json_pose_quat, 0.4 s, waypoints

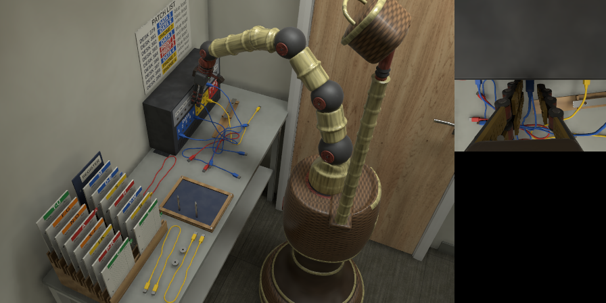R 654 -279 1006, 23 -2 -97, -18 -98 -3, 24. Camera 166 1292 2308, 15 -69 -71, -98 -22 0
{"arm": {"position": [0.654, -0.279, 1.006], "rotation": [0.003, -0.989, 0.090, -0.115], "gripper": 0.024}}

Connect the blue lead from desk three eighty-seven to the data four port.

{"arm": {"position": [0.625, -0.264, 1.047], "rotation": [0.011, -0.993, 0.028, -0.116]}}
